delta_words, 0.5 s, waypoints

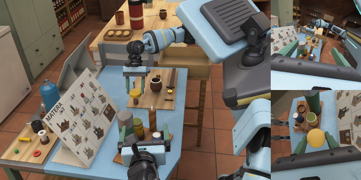R -55 702 1004, -7 86 -50, -99 0 14, 58. L -13 526 553, 5 7 100, 100 -5 -4, 110. Base. Camera 909, -4 57 82, 100 8 0

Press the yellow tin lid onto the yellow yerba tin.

R left 7 down 54 near 72 ccw 5 close 11 L right 0
